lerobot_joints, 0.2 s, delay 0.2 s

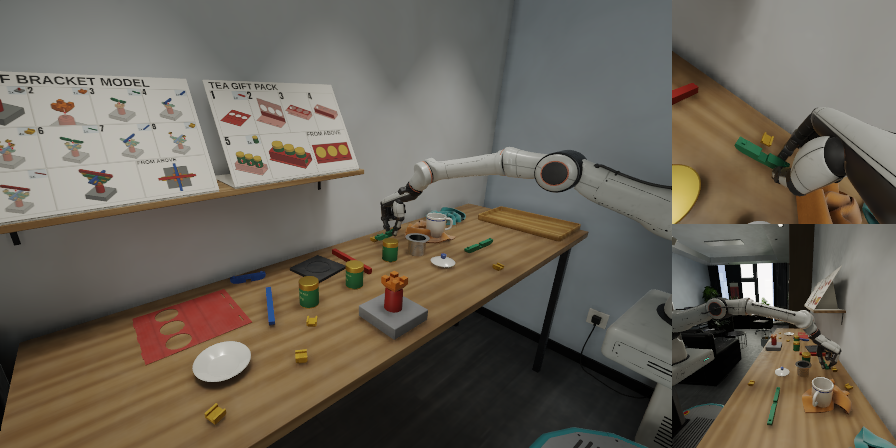R joints -6 66 38 -14 46 -8, 936 112 57, 0 0 -100, 100 6 0, 1, tips 22 51 177, 23 83 179, 9 63 89, -14 60 80, -31 60 72. Torso joints 478. Base. Camera 16 998 536, 78 -52 -34, -56 -83 -1
{"j1.pos": -6.2, "j2.pos": 65.5, "j3.pos": 38.2, "j4.pos": -14.0, "j5.pos": 45.5, "j6.pos": -7.8, "grip.pos": 0, "thumb_x.pos": 21.6, "thumb_y.pos": 51.2, "thumb_z.pos": 176.7, "index_x.pos": 23.2, "index_y.pos": 82.8, "index_z.pos": 178.6, "middle_x.pos": 9.5, "middle_y.pos": 63.3, "middle_z.pos": 88.8, "ring_x.pos": -14.0, "ring_y.pos": 60.0, "ring_z.pos": 79.7, "little_x.pos": -31.1, "little_y.pos": 59.7, "little_z.pos": 72.0, "t1.pos": 477.8, "forward.pos": 0.0, "left.pos": 0.0, "turn_left.pos": 0.0}

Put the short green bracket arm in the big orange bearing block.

{"j1.pos": -8.8, "j2.pos": 54.5, "j3.pos": 52.7, "j4.pos": -15.8, "j5.pos": 41.6, "j6.pos": -2.2, "grip.pos": 0, "thumb_x.pos": 22.9, "thumb_y.pos": 66.5, "thumb_z.pos": 171.9, "index_x.pos": 24.9, "index_y.pos": 67.7, "index_z.pos": 173.5, "middle_x.pos": 9.4, "middle_y.pos": 63.1, "middle_z.pos": 89.4, "ring_x.pos": -14.4, "ring_y.pos": 59.6, "ring_z.pos": 79.8, "little_x.pos": -30.3, "little_y.pos": 59.3, "little_z.pos": 72.3, "t1.pos": 477.8, "forward.pos": 0.0, "left.pos": 0.0, "turn_left.pos": 0.0}
